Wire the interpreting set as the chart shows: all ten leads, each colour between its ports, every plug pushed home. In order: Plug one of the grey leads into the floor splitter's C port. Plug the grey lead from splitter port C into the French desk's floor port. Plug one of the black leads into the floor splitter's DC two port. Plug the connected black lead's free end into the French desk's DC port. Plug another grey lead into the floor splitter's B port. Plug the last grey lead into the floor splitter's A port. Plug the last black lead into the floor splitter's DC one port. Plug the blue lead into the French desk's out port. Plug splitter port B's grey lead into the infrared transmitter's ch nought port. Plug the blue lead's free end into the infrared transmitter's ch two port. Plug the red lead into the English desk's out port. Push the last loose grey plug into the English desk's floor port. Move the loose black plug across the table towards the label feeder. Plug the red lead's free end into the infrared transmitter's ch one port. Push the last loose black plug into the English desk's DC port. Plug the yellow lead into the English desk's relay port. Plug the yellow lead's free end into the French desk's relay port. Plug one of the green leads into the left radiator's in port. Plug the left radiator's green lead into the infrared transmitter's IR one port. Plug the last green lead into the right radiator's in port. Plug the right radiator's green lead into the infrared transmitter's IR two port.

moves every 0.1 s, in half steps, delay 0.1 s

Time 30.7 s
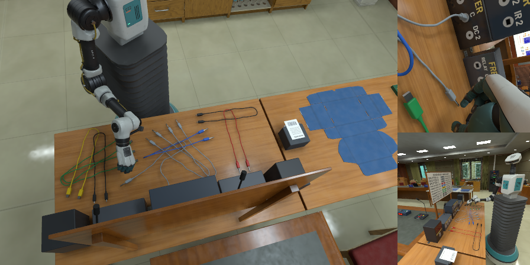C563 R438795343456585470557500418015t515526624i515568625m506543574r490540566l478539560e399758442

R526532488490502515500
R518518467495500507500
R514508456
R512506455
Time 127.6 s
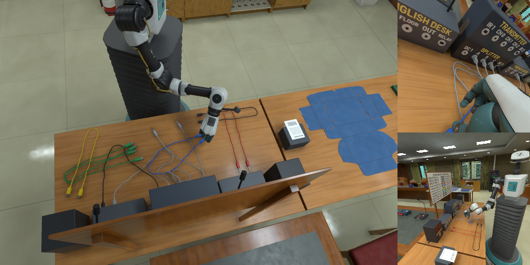C563 R541785386490599496482494402014t515527624i515568625m506543574r490541566l479539560e478754446

R535504543504466523500
R535504543504466523500
R535504543504466523500
R535502543504466523500
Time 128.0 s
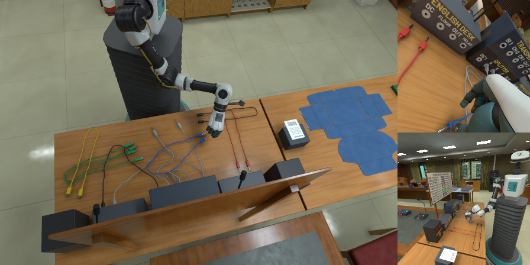C563 R547786394475597495505496400014t515527624i515568625m506543574r490541566l479539560e484752452

R531504540503468521500
R527502537502470520500
R521502530501476515500
R514500522501484511500
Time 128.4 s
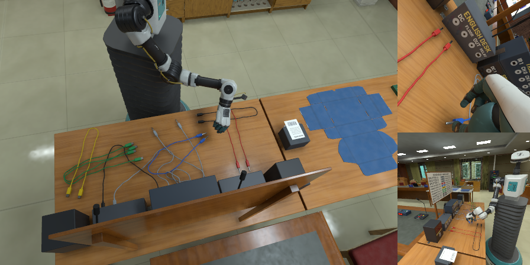C563 R552787399466593491522499402014t515527624i515568625m506543574r490541566l479539560e489750457

R507500512501492506500
R503498505
hold
hold
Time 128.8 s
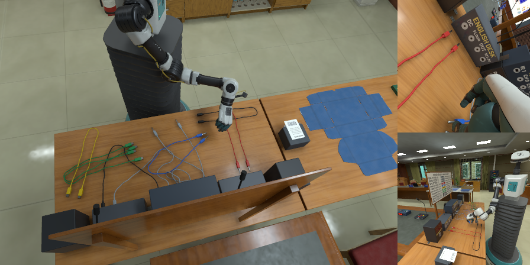C563 R553788400463593490525500403014t515527624i515568625m506543574r490541566l479539560e490750458

hold
B498503498
B493510492
B486521483
B480531475
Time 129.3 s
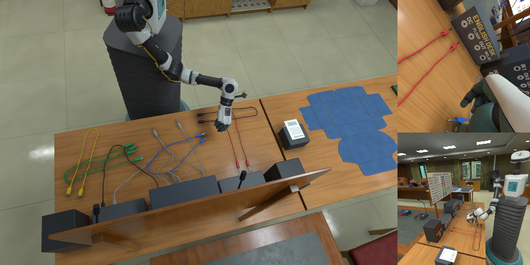C563 R549788402463593492523501403014t515527624i515568625m506543574r490541566l479539560e487750462

B476538470
B474540468
B476537470
B480530476
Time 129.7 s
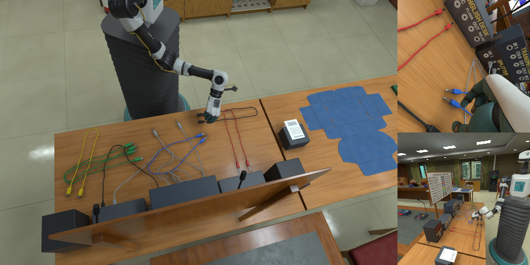C563 R534787415463593494515500401014t515527624i515568625m506543574r490541566l479539560e478750477

B487520484
hold
hold
hold
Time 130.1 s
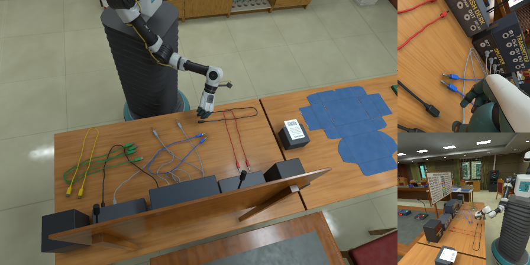C563 R530787417463593495512500401014t515527624i515568625m506543574r490541566l479539560e476750482

hold
hold
hold
hold
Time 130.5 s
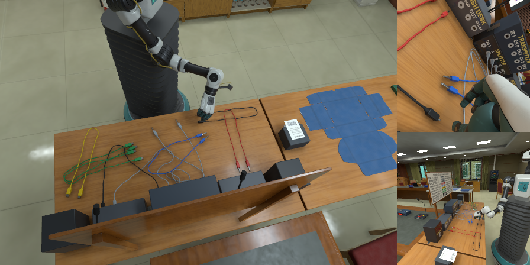C563 R530787417462593496512500401014t515527624i515568625m506543574r490541566l479539560e476750482

hold
hold
hold
R499496503
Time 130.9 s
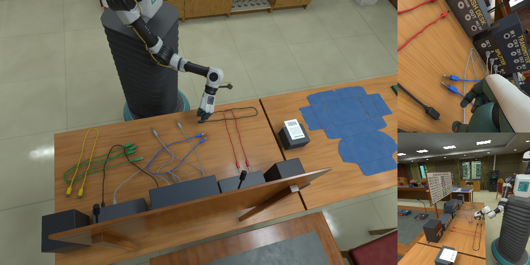C563 R530788417462593496512500401014t515527624i515568625m506543574r490541566l479539560e476750482

R499496503
R502504504498500505500
R505516504498498513500
R512534505496498523500
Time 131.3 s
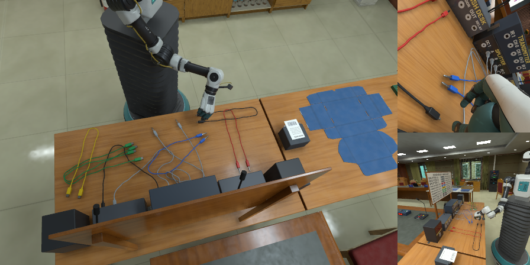C563 R531790417458590495512500401014t515527624i515568625m506543574r490541566l479539560e477749482

R517546507497498531500
R517556507497498531500
R513556507496498525500
R506552506497498515500
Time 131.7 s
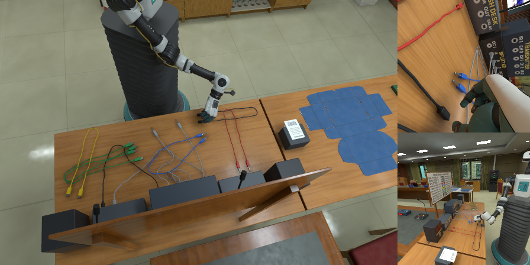C563 R533800417442581492513500401014t515527624i515568625m506543574r490541566l479539560e486743479

R502544504
R499530503
hold
R499500503
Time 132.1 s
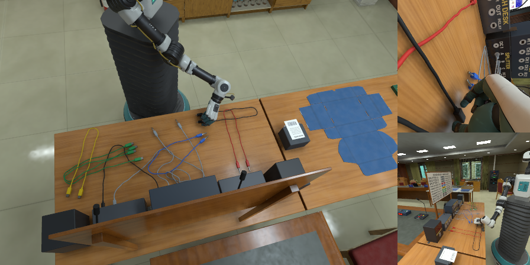C563 R533805418440580492514500401014t514527624i515568625m506543574r490541566l479539560e490740477

hold
hold
Rt500505500i500495500
hold
Rt500505500i500494500
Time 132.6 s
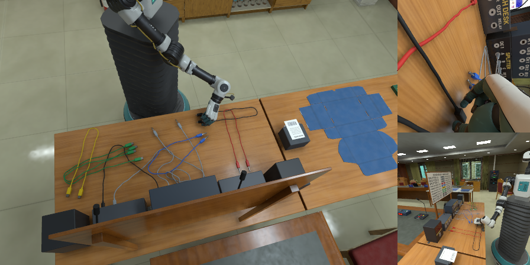C563 R533805418440580492514500401009t514530624i515565626m506543574r490541566l479539560e489740477

Rt501505500i501494500
Ri501494500
Rt500504500i501494500
Rt500501500i501496500
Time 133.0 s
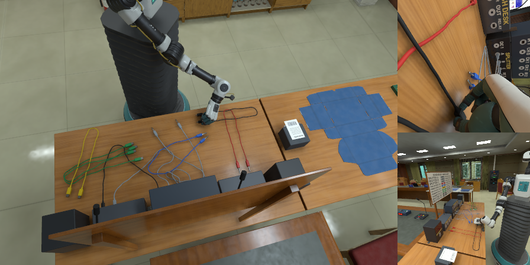C563 R533805417440580492514500401003t515534625i516560627m506543574r490541566l479539560e489740477

Rt500505498i501493497m500500499
Rt501510497i502489496m500500497r500500497l500500498
Rt501514495i502486494l501500497
Rt501510497i501491497m500500497
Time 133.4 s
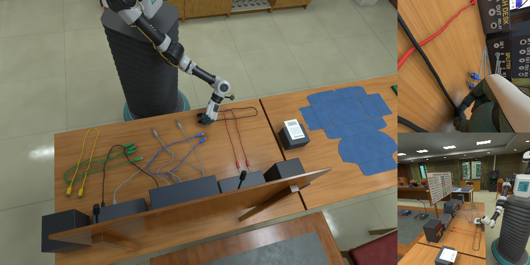C563 R533805418440580492514500401002t515534624i516559625m506543572r490540564l479539558e489740477

Rt501508498i501493498m500500497r500500497l501501497
Rt501505499i501495499m500500497
Rm500500497r500500497l500500498
Rt501506498m500500497l500501498
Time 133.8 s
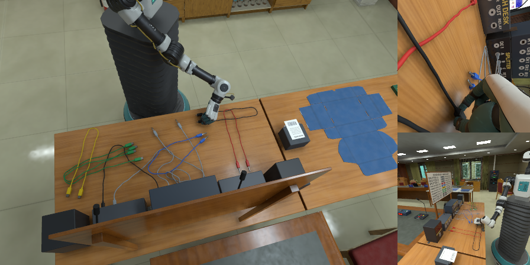C563 R533805418440580492514500401002t515534625i516559626m506544569r491540561l479539555e489740477

Rt501508498i501493498m500500497r499501498
R498486501t501515495i502487495l500501499
R498468501t503523491i504479491m500501498l500501499
R499446503i504478491m500501498r500501498l500501499
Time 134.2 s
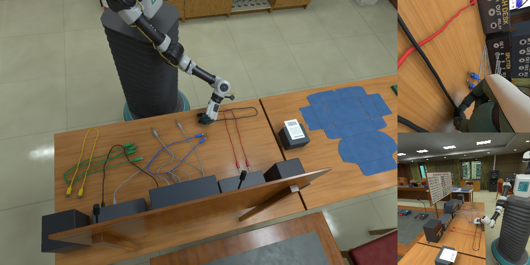C563 R533802417441580492514500401001t515535624i520558626m506544565r490541559l479541553e488741478

R499434503t502514495i501486495m500501498l500501498
R499436503m500500498r500501498
R499446503t504513496i499485494r500501498
R499464503m500500499
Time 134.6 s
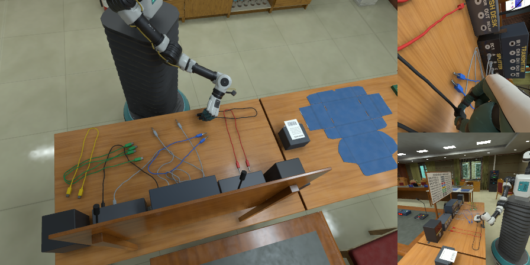C563 R533793418441580492514500401001t515535624i516559626m506545563r490542557l478542551e487743480

hold
R498492501
Rt502515495i502487495
hold
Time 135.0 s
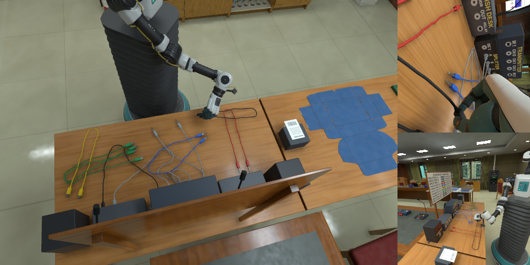C563 R533791418440580492514500401002t516535624i516558625m507545563r490543556l478542551e486743480

R499496503
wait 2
B500497500
B499488500
B499476499
B498465499
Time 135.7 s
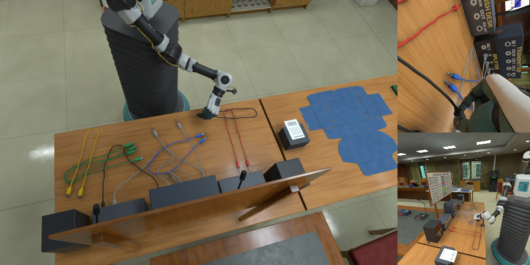C563 R532790415440580491514500401002t516535624i516558625m507545563r490543556l478542551e484743476

B498457499
B498451499
B498450498
B498452498
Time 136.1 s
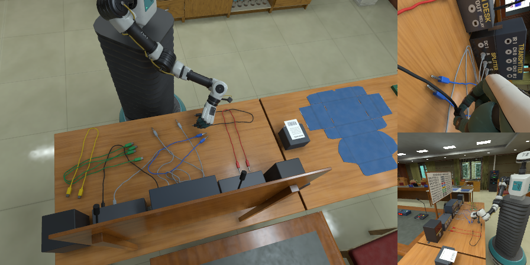C563 R524791398440580492513500401002t516535624i516558625m507545563r490543556l478542551e476743459

B498458499
B498467499
B499479499
B499491500
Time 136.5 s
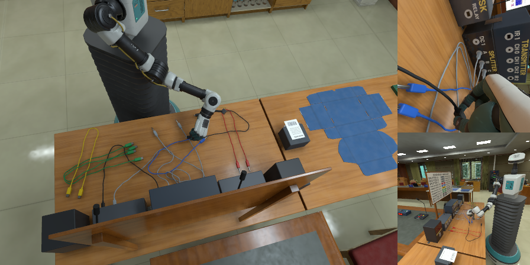C563 R516791383440580492513500401002t516535624i516558625m507545563r490543556l478542551e470743446

hold
hold
hold
hold
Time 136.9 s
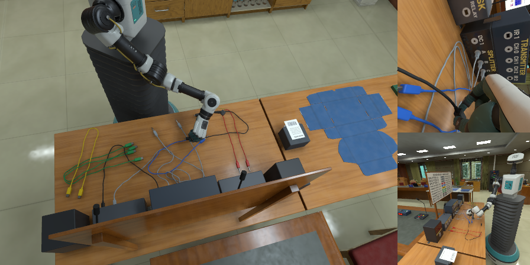C563 R516790384440580492513500401002t516535624i516558625m507545563r490543556l478542551e470743446

hold
hold
hold
hold
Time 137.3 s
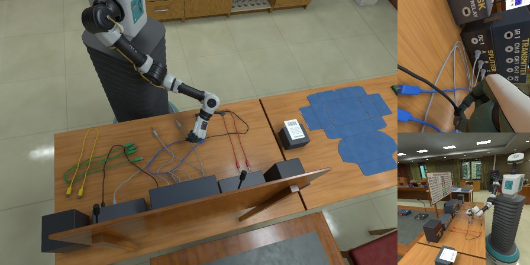C563 R516791383440580492513500401002t516535624i516558625m507545563r490543556l478542551e469743446

R499496503
hold
hold
hold
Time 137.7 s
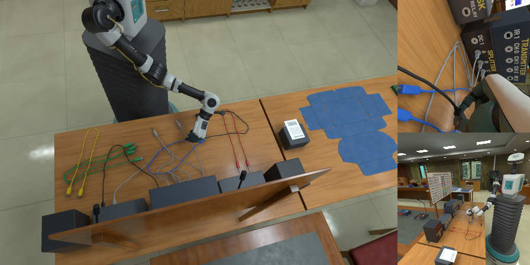C563 R516791383440580492513500401002t516535624i516558625m507545563r490543556l478542551e469743446

R501496497500492500500
R502494495500484500500
R502494487500474500500
R505494484498466501500
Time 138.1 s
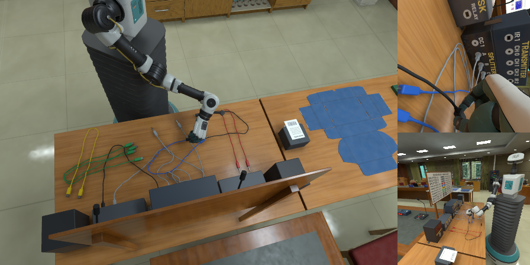C563 R516790381441580487522500402002t516535624i516558625m507545563r490543556l478542551e467744446

R505494479498460501500
R506494478499458498500t501516494i503485494
R505494477499458498500t501519493i503482493
R505496479500458500500t502522491i504479491
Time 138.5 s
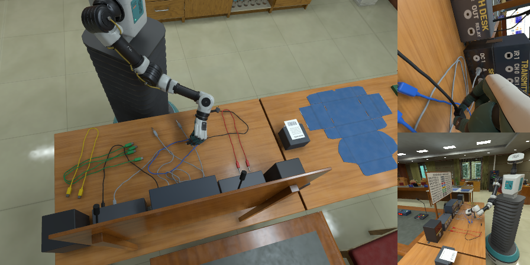C563 R517790377446580474544500410002t516535624i516558625m507545563r490543556l478542551e461749447

R504494477498458501500t503525490i505475489
R505494477500458500500t504528488i505473487
R505494477499458498500t504530486i505470484
R504496477500458500500i506470485
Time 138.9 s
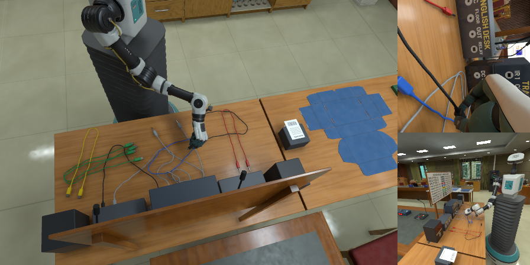C563 R519790372455580460566500425001t515536624i516558625m507545563r490543556l478542551e454752447

R503494476500458500500
R503494476500458500500
R504494477499458498500
R504496477499458498500
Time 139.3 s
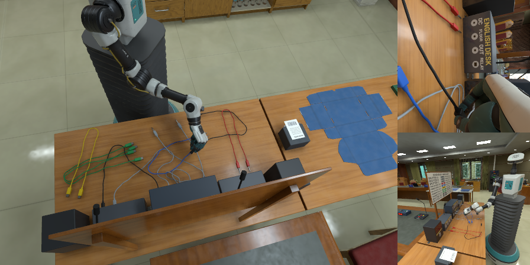C563 R520789366467579449584501446001t515536624i516558625m507545563r490543556l478542551e447755444

R503494476500458500500t504526488i505473487
R504494475500456500500t503522491i504477490m500500499l500500499
R503492476500456500500t504525489i505474488
R503494476500458500500t503522491i504476490
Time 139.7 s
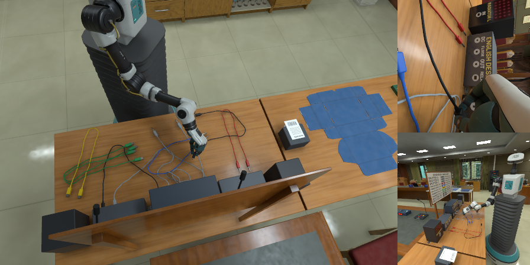C563 R522789361482579442596500472001t515536624i517559626m507545563r490543556l478542551e441755438

R503494476500458500500t504525489i505473487
R504494475499458498500t503518493i504480492r500501499
R504496470500458500500t503519493i504479491
R506498465500460500500t502522491i504476489
